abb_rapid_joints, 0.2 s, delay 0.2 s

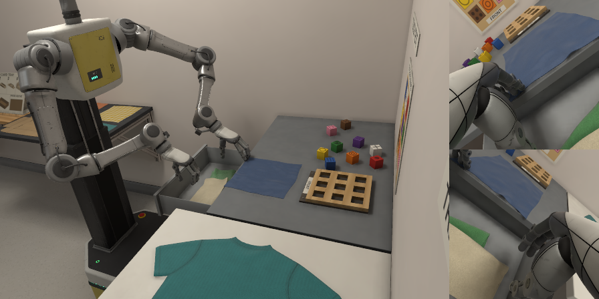R joints 14 24 -58 108 -12 -75 66, 509 -78 810, 5 0 -100, 100 4 5, 49, tips 13 18 134, 25 83 135, 6 83 135, -11 84 131. L joints 52 44 -102 96 -2 -56 113, 609 159 788, 12 1 -99, -99 3 -12, 104, tips 9 10 133, 25 -112 135, 7 -113 135, -12 -113 131. Torso joints 838. Base. Camera 1180 -1021 1528, -41 78 -47, 91 41 -11
T_ROB_R: MoveAbsJ [14.0,24.0,-58.1,107.7,-11.9,-75.0,65.8], vmax, fine, tool0;
T_ROB_R: g_MoveTo 48.9;
T_ROB_R: Set_thumb [13.3,18.0,133.8];
T_ROB_R: Set_index [25.2,83.0,135.4];
T_ROB_R: Set_middle [6.2,83.1,135.3];
T_ROB_R: Set_ring [-11.3,84.1,131.2];
T_ROB_L: MoveAbsJ [52.1,43.7,-102.5,95.9,-2.1,-55.9,112.8], vmax, fine, tool0;
T_ROB_L: g_MoveTo 103.7;
T_ROB_L: Set_thumb [8.8,9.9,133.1];
T_ROB_L: Set_index [24.9,-112.5,134.8];
T_ROB_L: Set_middle [6.6,-113.3,134.9];
T_ROB_L: Set_ring [-11.7,-113.2,131.3];
Set_torso [837.5];
Set_base [0.0,0.0,0.0];

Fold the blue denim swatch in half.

T_ROB_R: g_MoveTo 52.6;
T_ROB_R: Set_thumb [11.1,6.4,135.4];
T_ROB_R: Set_index [27.8,75.8,136.4];
T_ROB_R: Set_middle [7.0,76.3,137.1];
T_ROB_R: Set_ring [-11.3,86.0,131.2];
T_ROB_L: MoveAbsJ [52.1,43.6,-102.6,95.9,-1.7,-55.7,112.6], vmax, fine, tool0;
T_ROB_L: Set_thumb [8.7,9.8,133.2];
T_ROB_L: Set_index [24.9,-112.6,134.8];
T_ROB_L: Set_middle [6.9,-109.1,135.4];
T_ROB_L: Set_ring [-11.6,-113.3,131.2];
